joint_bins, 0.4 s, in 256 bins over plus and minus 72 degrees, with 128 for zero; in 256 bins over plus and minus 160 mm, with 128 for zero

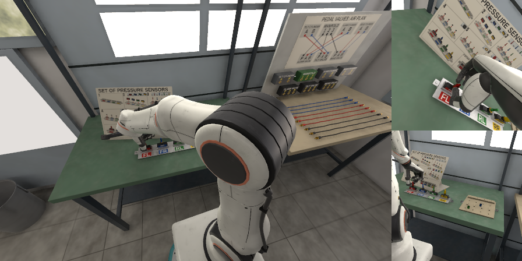R joints -32 5 117 -48 38 52, 563 249 915, -1 0 -100, 100 -4 -1, 6, tips 25 46 155, 25 87 156, 9 61 105, -14 57 94, -31 55 85. Torso joints 422. Base. Camera 19 133 1492, 68 -21 -70, -30 -95 0

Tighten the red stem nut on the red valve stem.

137 126 130 168 110 72 12 128 128 128 128 128 128 128 128 128 128 128 128 128 128 128 128 128 128 128
